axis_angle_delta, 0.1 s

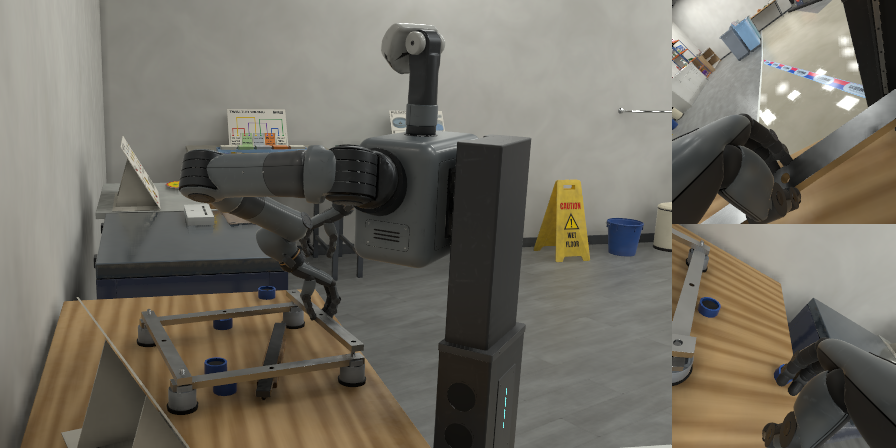R 499 -333 166, 0 0 -100, 95 30 0, 44, tips 17 17 123, 26 77 124, 6 77 124, -15 77 121. L 323 -64 96, -7 3 -100, 59 81 -2, 24, tips 17 -29 122, 26 -69 124, 6 -70 124, -15 -70 121. Base. Camera -602 1421 712, 50 -84 -22, -86 -52 3

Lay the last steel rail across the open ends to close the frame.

right position: 0.0 0.0 0.0; gripper: 4.3; thumb: 0.0 0.0 0.0; index: 0.0 0.0 0.0; middle: 0.0 0.0 0.0; ring: 0.0 0.0 0.0
left position: 0.0 0.1 -0.4; rotation: -0.21 -0.73 0.65 0.1; gripper: 0.9; thumb: 0.3 -2.6 -1.0; index: -0.1 1.7 -0.5; middle: 0.0 0.8 -0.3; ring: 0.0 0.4 -0.1
base: 0.0 0.0 0.0
